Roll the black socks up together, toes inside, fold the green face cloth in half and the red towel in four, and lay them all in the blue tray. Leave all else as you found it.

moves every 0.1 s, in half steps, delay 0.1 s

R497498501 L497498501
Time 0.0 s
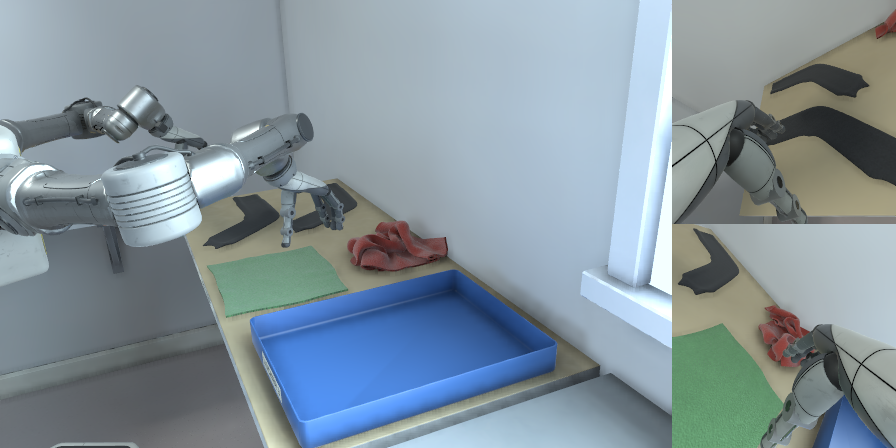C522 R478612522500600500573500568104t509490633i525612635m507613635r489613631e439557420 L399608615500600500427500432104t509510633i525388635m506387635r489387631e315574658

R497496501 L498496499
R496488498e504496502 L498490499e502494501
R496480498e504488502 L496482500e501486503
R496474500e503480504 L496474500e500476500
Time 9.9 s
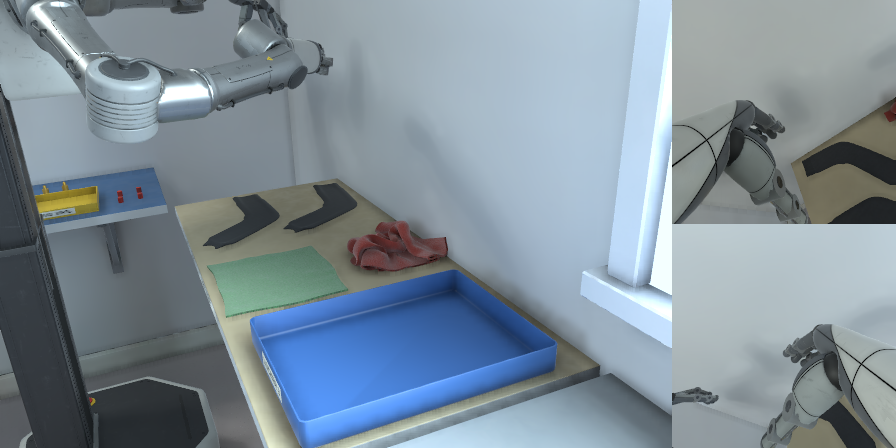C522 R474532589474510596595522524104t509490633i525612635m506613635r489613631e420532461 L447530648500600500408500461104t509510633i525388635m506387635r489387631e382496717

R546480478604546579500
R565496447613550594500
R583522419629550613500
R586556412640546622500
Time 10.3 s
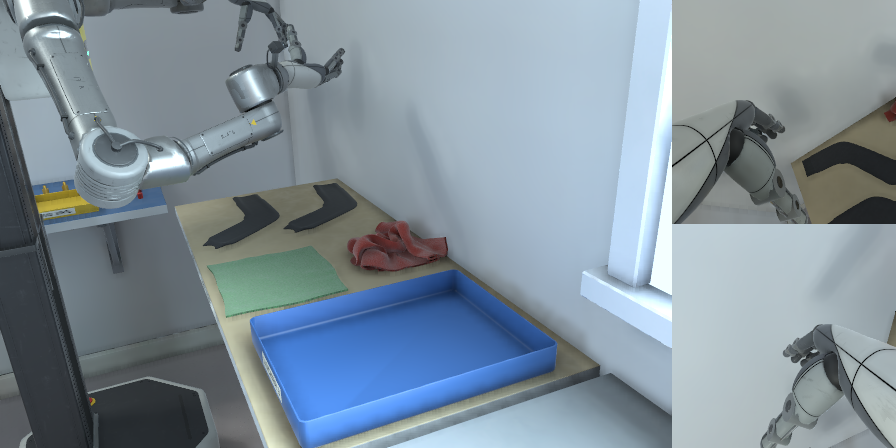C522 R489526580525436573574561528104t509490633i525612635m506613635r489613631e405560472 L446530648500600500408500461104t509510633i525388635m506387635r489387631e382496717

R572590430641540620500e459580596
R549616459634534615500e480556587
R523626490625530607500e494540579
R496632520616530601500e499532575
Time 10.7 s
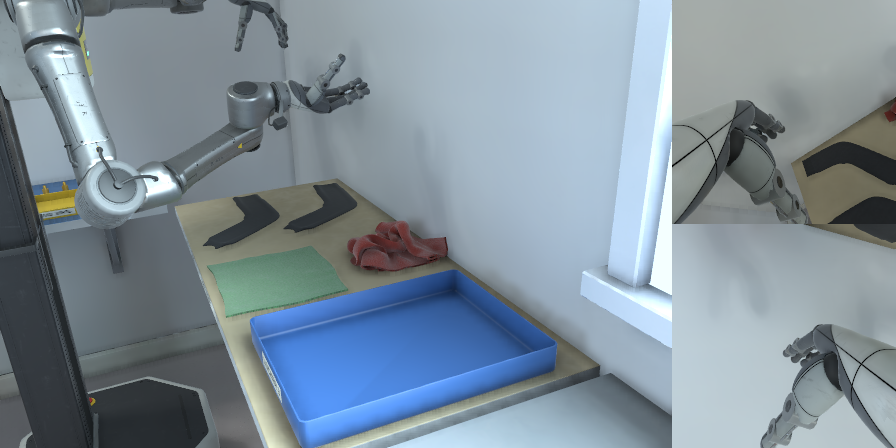C522 R506547564590458493531553579104t509490633i525612635m506613635r489613631e395578490 L446530648500600500408500461104t509510633i525388635m506387635r489387631e382496717

R473630545606530599500e505526573
R455622564595528595500e506520569
R436606578582528590500e507516563
R423590583573528586500e508512559
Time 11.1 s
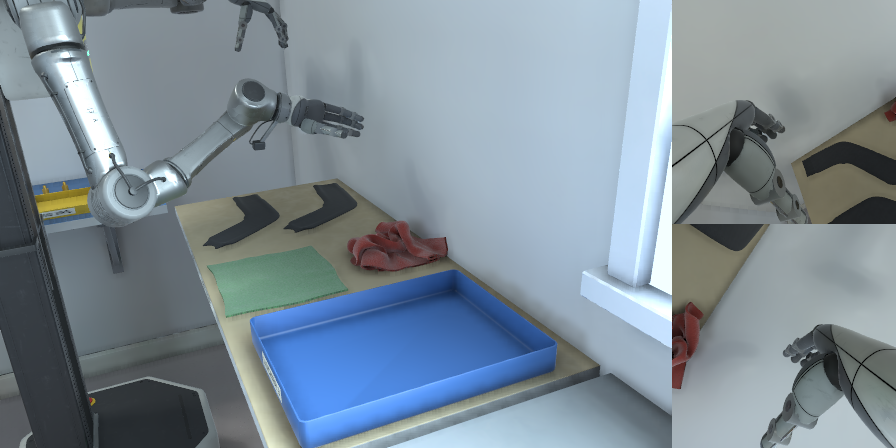C522 R499578574586542472529504595104t509490633i525612635m506613635r489613631e393584505 L446530648500600500408500461104t509510633i525388635m506387635r489387631e382496717

R416572585561526579500e506510554
R413558581548524573500e505508552
R416540574538520565500e505504547
R422526565530516558500e505502541
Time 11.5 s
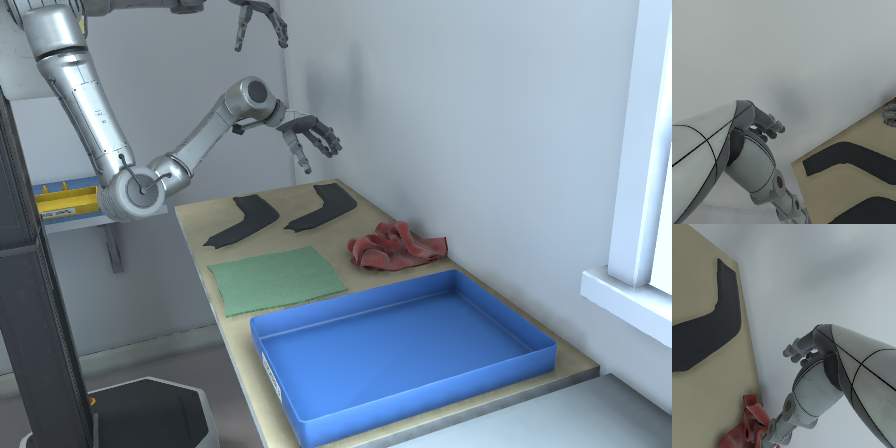C522 R479596592542590487550489586104t509490633i525612635m506613635r489613631e393586517 L446530648500600500408500461104t509510633i525388635m506387635r489387631e382496717

R430518556523514550500e505502535
R441512543516512541500e506502528
R455506531511508531500e504500521
R468502521509506521500e505500515
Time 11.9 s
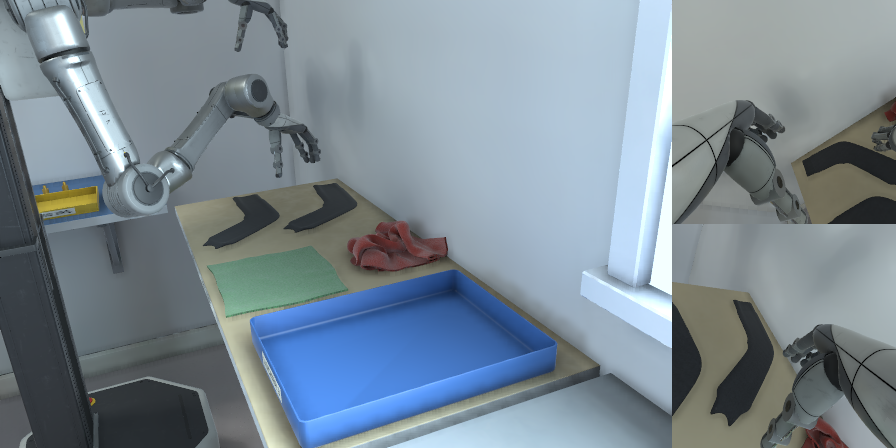C522 R464600604509600499562496579104t509490633i525612635m506613635r489613631e393587524 L446530649500600500408500461104t509510633i525388635m506387635r489387631e382496717

R481500510504504512500
hold
R498498499
R498498499
hold
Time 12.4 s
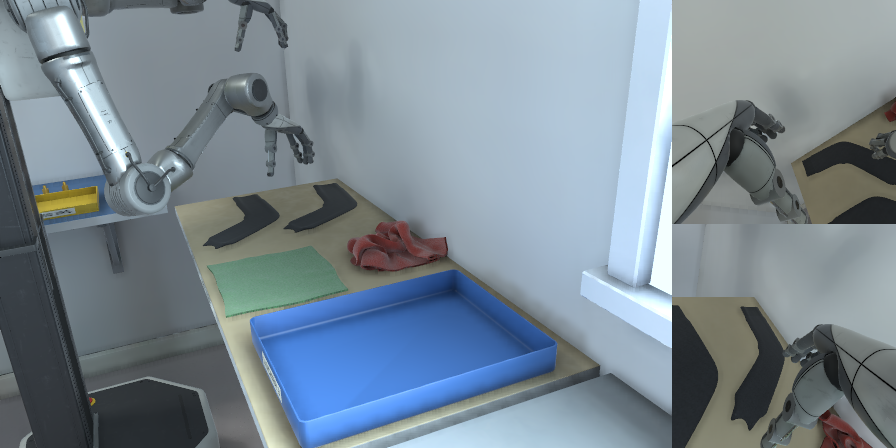C522 R460600606501600501564499577104t509490633i525612635m506613635r489613631e393587526 L446530649500600500408500461104t509510633i525388635m506387635r489387631e382496717

hold
hold
R497498497
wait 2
L498500499
R498500499t501503501i500496501m500496500r500496500e509496493 L502510505t501496501i500504501m500504500r500504500
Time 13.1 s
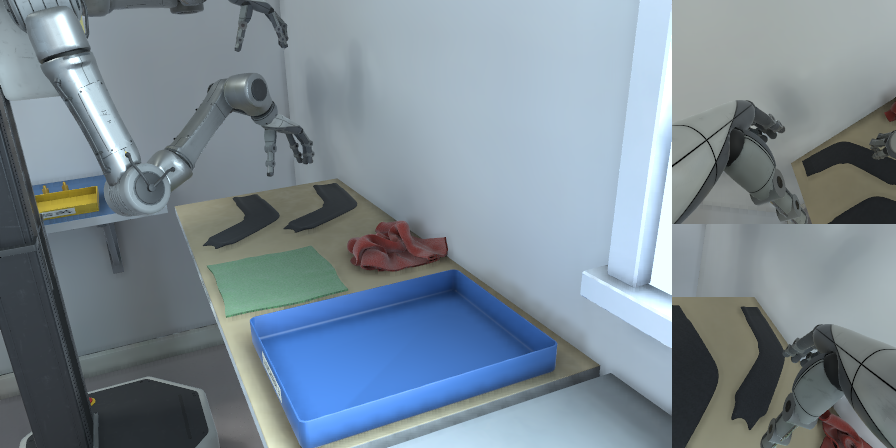C522 R460600606501600501564499577104t509490633i525612635m506613635r489613631e393587526 L446530649500600500408500461104t509510633i525388635m506387635r489387631e382496717

R500504500t501507501i500493501m500493500r500493500e515494484 L508526512t501493501i500507501m500507500r500507500
R502510501t502510501i500491500m500490500r500490500e516494483 L518548520500502500500t502491500i500509500m500510500r500510500
R504516502t502510500i500491499m500490500r500490500e513496484 L523568529t502490500i500510500m500510500r500510500
R504520502t501509499i500490499m500489500r500490500e506498490 L529582535501504498500t502490500i500510500m500511500r500511500
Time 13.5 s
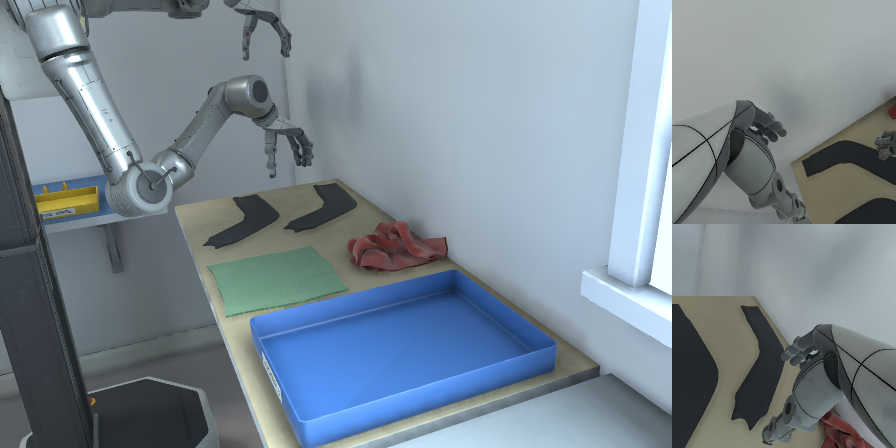C522 R460602606501600501563499577088t510499634i525603636m506604635r489604631e395586524 L449538652499600500407499462088t510501634i525397636m506396635r489396631e380500718

R504520502t501509500i500490500m500489500r500490500 L531590541t502490500i500510500m500511500r500510500
R504520502t502509500i500490500m500489500r500489500 L533592541499504497500t502490500i500510500m500511500r500511500
R504520502t502510500i500490500m500489500r500489500 L531594541t502490500i500510500m500511500r500511500
R504520500503500499500t502510500i500489500m500489500r500489500 L533594541502504496500t502490500i500510500m500511500r500511500e480546501
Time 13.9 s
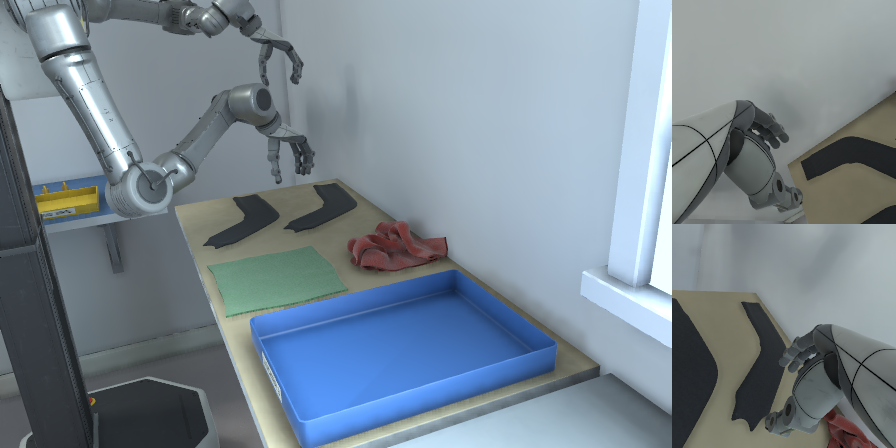C522 R462607607501600501563499577063t512510634i525590635m506590635r489590631e395586522 L457557661499600500406499465062t512488634i525410636m506410635r489410631e375511720

R504522500t501509500i500495500m500495500r500495500 L533594541t502490500i500506500m500505500r500505500e484542498
R504522500t500503500i500496500m500496500r500496500 L534592540500502496500t500498500i500505500m500505500r500505500
R504522502t500503500 L533594541499504497500t500498500i500504499
R504520502t500504500i500496500m500497500 L533594541t500498500m500501500r500503500
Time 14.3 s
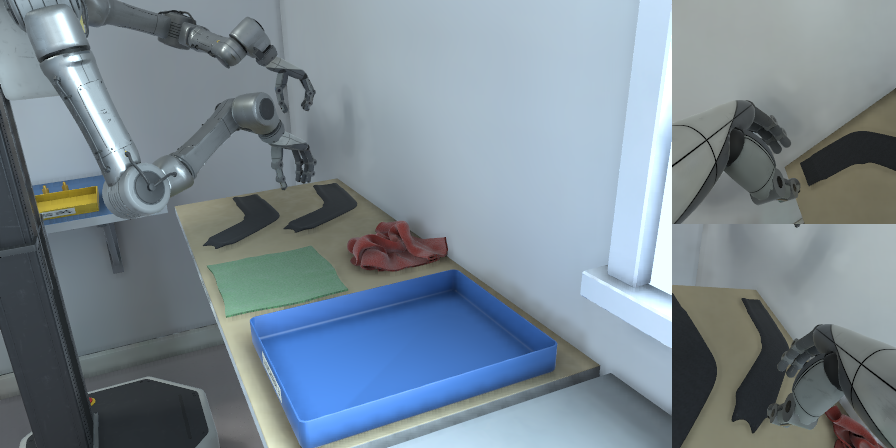C522 R463612607501600502564498577046t513519634i525582635m506581635r489582631e394586522 L464578670500600500406500467044t514480634i525419636m506419635r489419631e371520719

R504520502t500501500i500499500m501500500 L533592541502502496500t501488498i500508499m500503499e499544482
R504522502m500501500 L534594540502504496500t500499500i500500501m500501500e502542479
R506524500t500499500m500501500 L532596537t500496500i500502500m500502500e506544474
R506526500 L533596531t499504501i500497500m500500501e512550466
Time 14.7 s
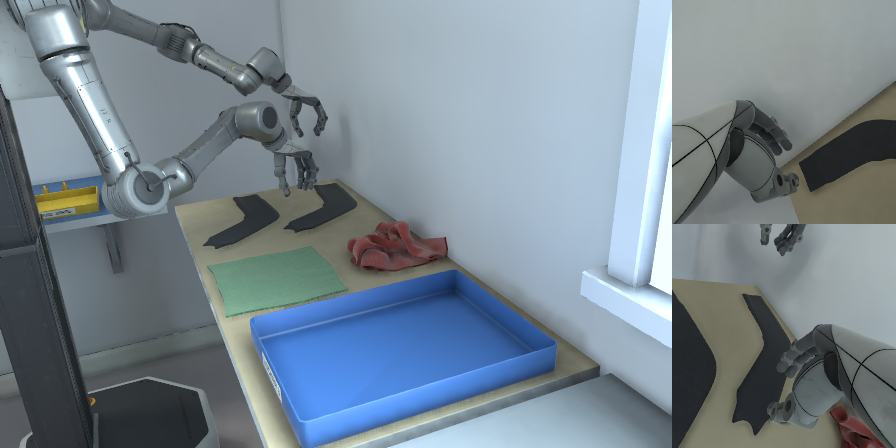C522 R464617608501600502563498577043t514521634i525580635m507581635r489581631e394587522 L472599679500600501405500470035t515474633i525424636m506422635r489421631e371529716

R508528501 L531596524e515552459
R506528502 L530588517500500496500m500499500e519548454
R506528502 L526580511
R504522500 L519560508t500501500
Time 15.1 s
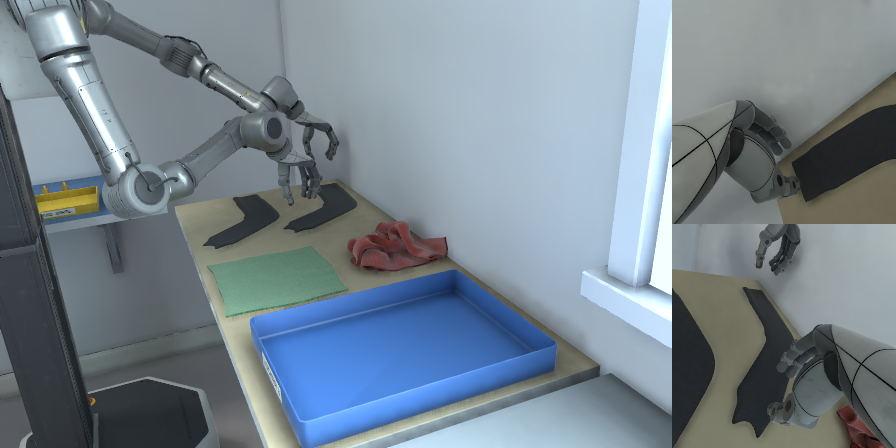C522 R466623609501600502563498577044t514521634i525580635m507581635r489581631e393587523 L479619684501600500405501470038t514476634i525422635m506421635r489421631e374539708

R503512499 L512538503
L504516500501500498500
R498500499
hold
